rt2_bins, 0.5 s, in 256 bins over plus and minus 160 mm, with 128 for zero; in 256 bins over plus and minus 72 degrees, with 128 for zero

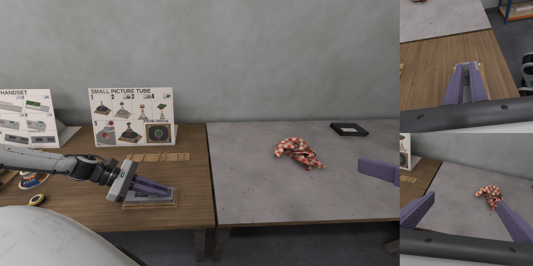R 424 -186 370, 70 46 -54, 56 -83 1, 128. L 334 285 48, 40 -73 -55, -88 -48 0, 12. Base. Head 27 39. Camera 145 38 548, 69 35 -63, 45 -89 0

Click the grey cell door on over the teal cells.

0 128 128 128 128 128 128 0 128 128 137 128 128 128 243 128 128 128 128 128
